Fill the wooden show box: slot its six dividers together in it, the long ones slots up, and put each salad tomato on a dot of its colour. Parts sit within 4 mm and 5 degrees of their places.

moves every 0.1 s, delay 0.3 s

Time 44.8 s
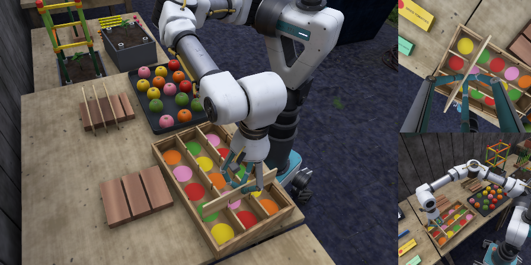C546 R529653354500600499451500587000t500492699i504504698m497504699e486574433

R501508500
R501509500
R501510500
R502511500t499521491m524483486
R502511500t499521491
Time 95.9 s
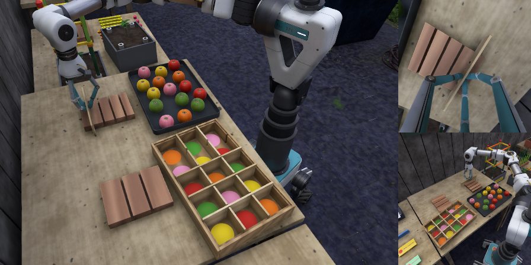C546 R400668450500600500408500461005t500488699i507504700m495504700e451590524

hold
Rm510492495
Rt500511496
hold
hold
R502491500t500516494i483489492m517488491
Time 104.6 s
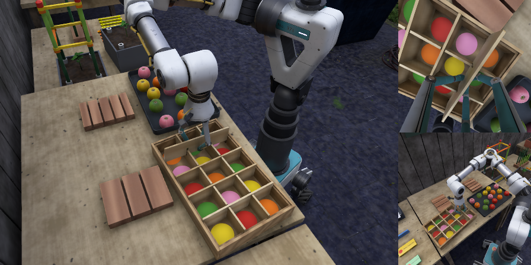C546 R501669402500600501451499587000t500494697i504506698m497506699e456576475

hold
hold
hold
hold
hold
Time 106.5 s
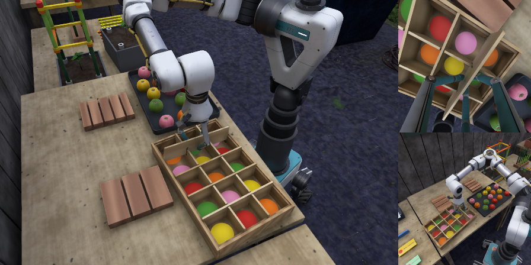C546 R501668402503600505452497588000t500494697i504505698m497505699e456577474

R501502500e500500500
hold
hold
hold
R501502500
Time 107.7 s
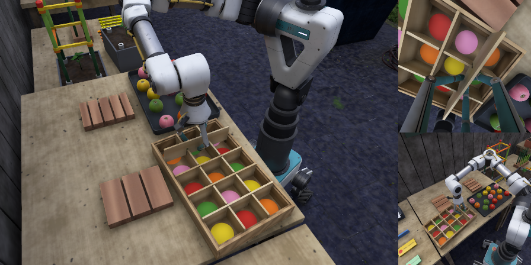C546 R501670402505600507452497588000t500494697i504506698m497506699e456578474

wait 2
R501501500t500521491i474482485m527481484
R501499500t500507497i491494496m509493496
R501498500t500499500i501500500m499500500
Rt500499500i501500500m499500500
R502494501498500501500t500499500i501500500m499500500
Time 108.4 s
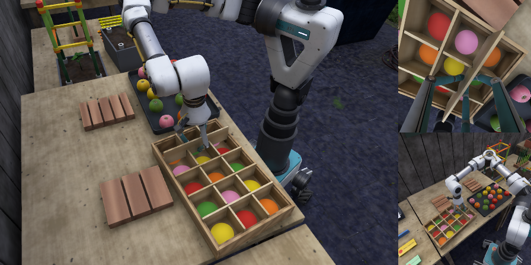C546 R501670402506600507452496588001t500493697i504506698m497506699e456578474

R502489502497499503500t500499500i501500500m499500500
R501483502495499504500m499500499
R501479502494498505500i500500499
R500480502495499504500t500500499
R500482502
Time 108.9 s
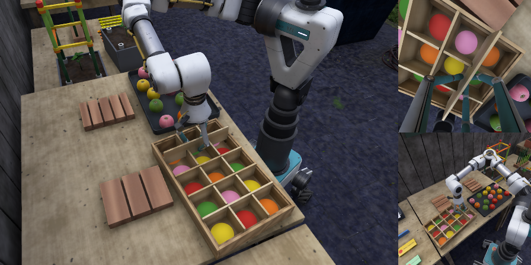C546 R501668403503600504452498587006t500490698i507507699m494507699e456577475

R501488501
R501493501
hold
Rt500494503i502498502m499497501
Ri500497502m501496501
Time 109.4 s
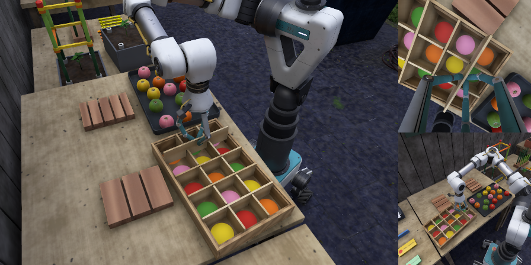C546 R500662403500600500451500587007t500489697i507507698m494507699e456573478

Ri499497501m502496501
Rt500499500i496497500m504497500
Ri495497500m504497500
Rt500503499i498498499m503498499
Rt500507498i493496496m508495496
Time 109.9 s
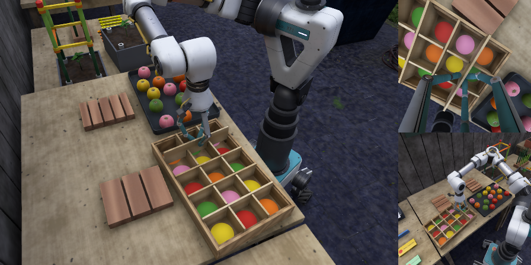C546 R500662403500600500451500587007t500484700i507504700m495504700e456573478

Rt500511497i488493494m513492494
Rt500499500i498500499m502499499
Rt500502499i494497498m507496497
Rt500506498i488494496m512493495
Rt500508498i487493495m514492494
hold
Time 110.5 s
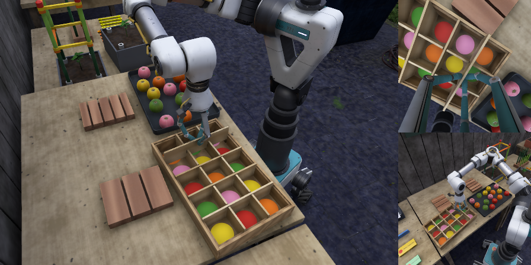C546 R500662403500600500451500587002t500487698i505502699m496502700e456573478

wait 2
R501503500t500515494i478488489m523487488
R500507500t500525489i466481480m534480479
R500511500t500528488i462479477m538478476
R500516500t500527488m538478476
R500519500i463479477
R501519500e498507499
R501516500
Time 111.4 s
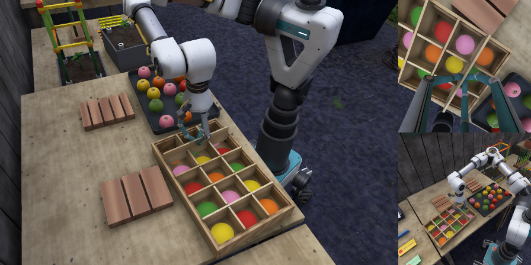C546 R500664403500600500451500587000t500490697i504502699m497502699e456574478

R500511500
R500507500
hold
R500505500
hold
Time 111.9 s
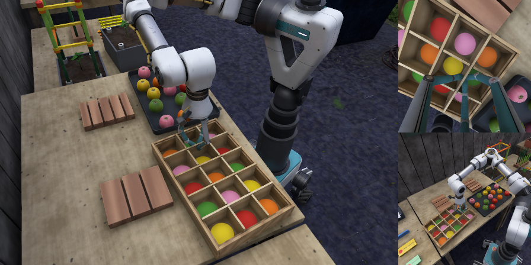C546 R500669403500600500451500587000t500490697i504502699m497502699e456576477

hold
R500500500t500513495i480489490m520488490
R500496500t500499500i500500501m500500501
R500495500i501500500m499500500
R501494500
R502490500t500501500i500500499m500500499
R502483500t500500499i500500499m500500499
R502475500t500492500i508505499m492505499
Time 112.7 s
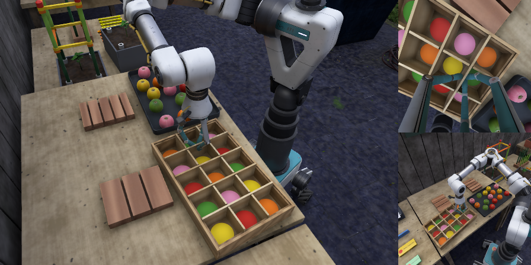C546 R500668403500600500451500587004t500488697i506503700m495503700e456575477

R501468500t500482501i517510500m481510499
R501470500t500483502i516509501
R502476500t500493502i508505501m491505501
R501485500t500501501i502501500
Rt500504500
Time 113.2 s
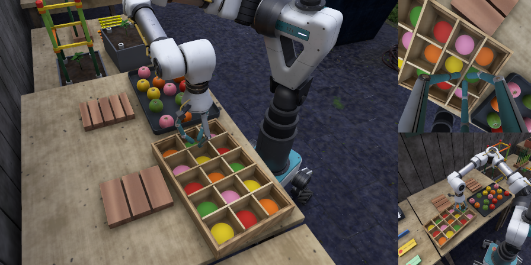C546 R500660403500600500451500587033t500474698i519511699m481511699e456572479

Rt500503500m501499500
hold
hold
hold
B499503499
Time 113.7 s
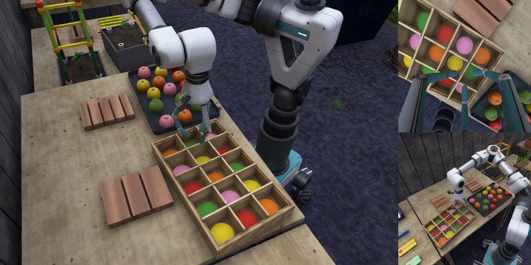C546 R500656403500600500451500587040t500474699i523513699m477513700e457570479

B496511495
R503499500 B491523489
B487535483
B483545478
B480553475
B478558472
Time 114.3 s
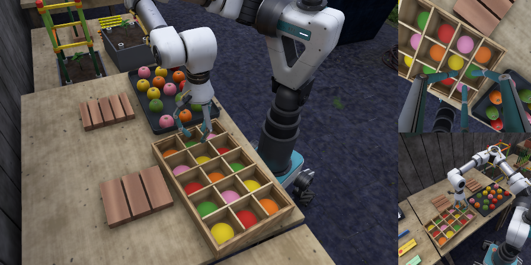C546 R503656403501600500453500588040t500474699i523513699m477513700e465570479

B478560470
B478560470
B478558472
B480554474
B483547477
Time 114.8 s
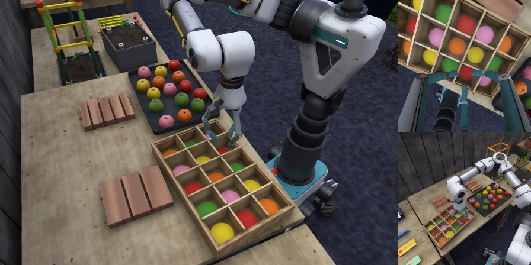C546 R526655397500600500462500592040t500474699i523513699m477513700e495570477

B486537481
B489526487
B494515492
hold
hold
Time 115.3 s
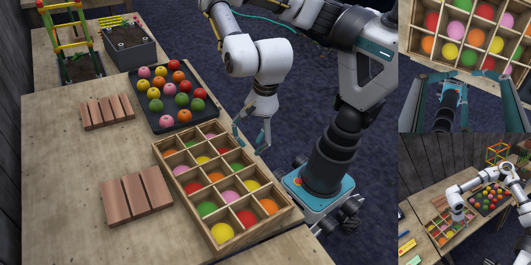C546 R543656391500600500470499595040t500474699i523513699m477513700e517570476

hold
hold
hold
hold
hold
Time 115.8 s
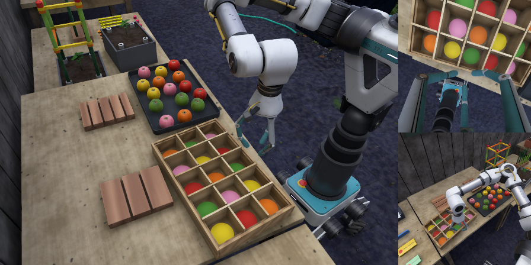C546 R543656392500600500471500596040t500474699i523513699m477513700e518570476

hold
hold
hold
R494499505500501500500t500496500i503502500m497502500
R485500510
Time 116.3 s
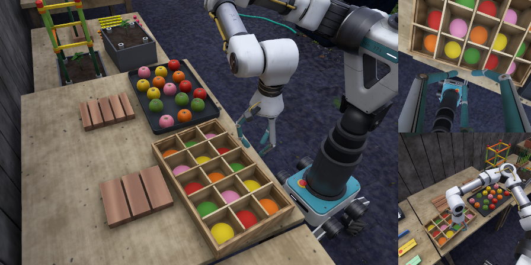C546 R544656391500600500470500596040t500474699i523513699m477513700e518570475

R471500520500503500500
R459501527500504500500
R449501533500506500500
R443501537500506500500e500510547
R441502539500506501500
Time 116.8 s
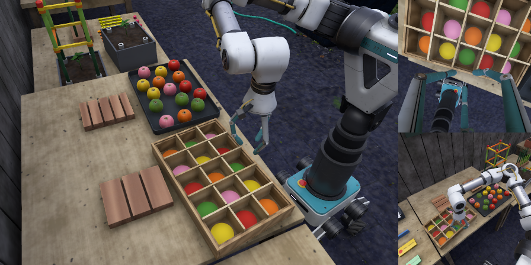C546 R537656396500600500473500596047t500470700i526515699m474515700e517572482

R440501540500506501500
R440502540500506501500
R440502539501507500500
R439502540501507501500
R440502540501506501500e505509527
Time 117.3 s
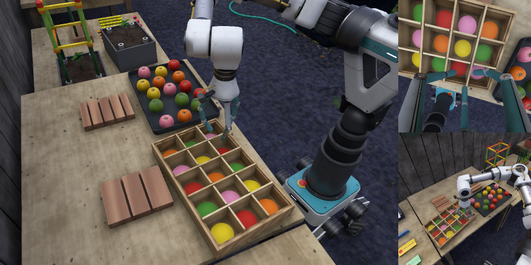C546 R513657411500600500481501598047t500470700i526515699m474515700e518576500

R440501540500506501500e505508524
R441502539500506501500e504508519
R443503537500506500500e503509515
R448506534500506500500
R460513527500505501500
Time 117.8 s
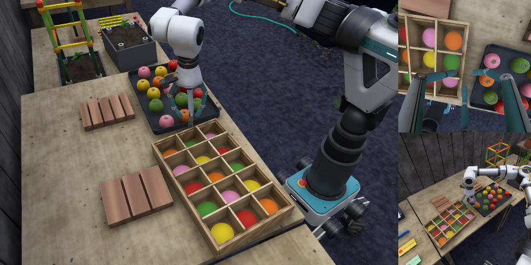C546 R489658427500600500489500599047t500470700i526515699m474515700e520580510

R472518519500504501500
R485520511
R493517505
R499511501
hold
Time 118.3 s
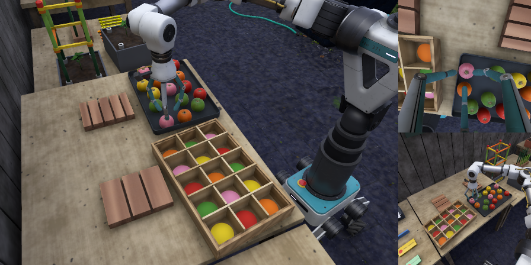C546 R473663437501600500496501600047t500470700i526515699m474515700e520584513

hold
hold
hold
R502503498
R503507497
R503510497
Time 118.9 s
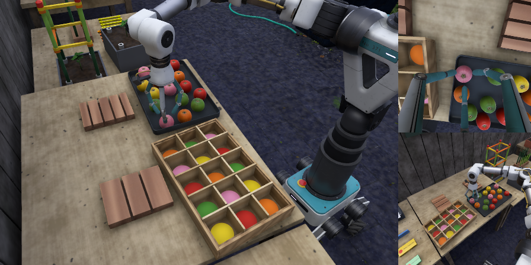C546 R473667437500600500496500600047t500470700i526515699m474515700e520585514

R502509498
R502506499
hold
hold
Rt500503500i498499500m503498500
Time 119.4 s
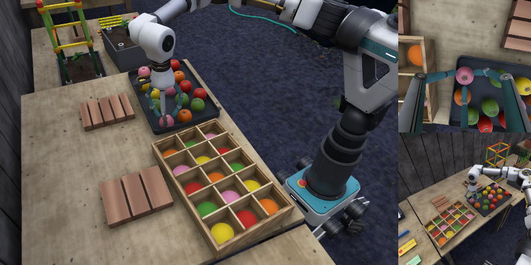C546 R473670437500600500496500600047t500470700i526515699m474515700e519586513

Rt500505500i496497500m505497500
Rt500505500m505497500
Rt500505500i501500500m501499499
Rt500504499i495498499m506497498
Rt500506498i490495497m511494497
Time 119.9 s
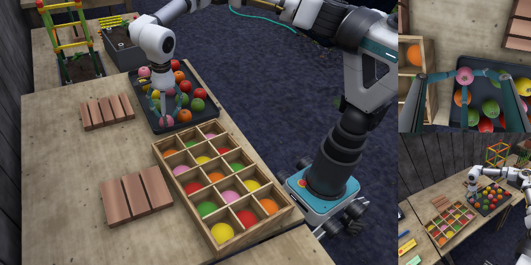C546 R473670437500600500496500600041t500473700i524514700m477513700e519586513

Ri489494497
Ri491495498
R501499500
Ri492496498
Rm509496498
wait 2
Rt500503499i496498499m505498499
Rt500499500i500500501m500499500
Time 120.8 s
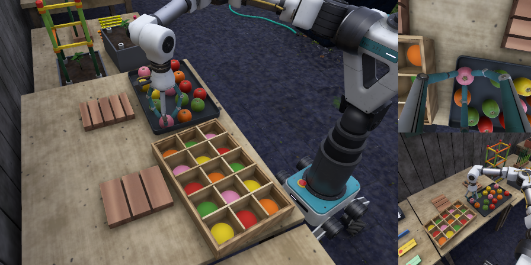C546 R473670437500600500496500600038t500475699i523513699m478512700e519586513

Ri501500500m499500500
Rt500498500i501501500m499501500
Rt500498500i502501500m498501500
Rt500497500i502502500m498502500
Rt500498500i502501500
Rm498501500
R502499500t500499500
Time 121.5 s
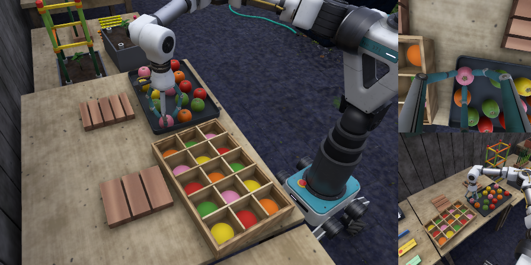C546 R473670437500600500496500600045t500471699i526515699m475514700e519586513

R502500500
Rt500504500i496498500m505497499
hold
Rt500504500i496498500m505498500
Rt500502499i497498499m503499499
Rt500506499i491495498m508496498
Rt500509498i487493496m512493496
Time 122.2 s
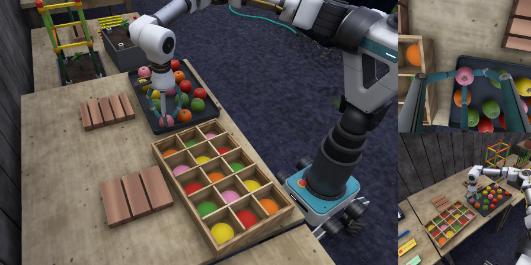C546 R473671437500600500496500600040t500474699i524513699m477513699e519587513

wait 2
R501497500
R501494500
hold
Rt500504499i494497499m507496498
R502497500501500500500
Rt500503499m504498499
Ri497498499
